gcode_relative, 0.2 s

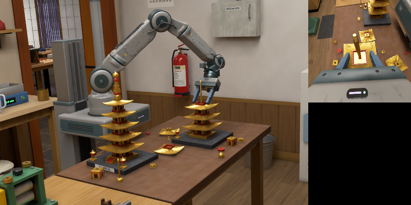R 450 240 191, -1 -71 -71, -100 2 0, 62. Base. Camera 1373 -1442 631, -56 80 -22, 82 57 -6

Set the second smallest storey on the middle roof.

G91 G1 X-0.5 Y8.0 Z5.7
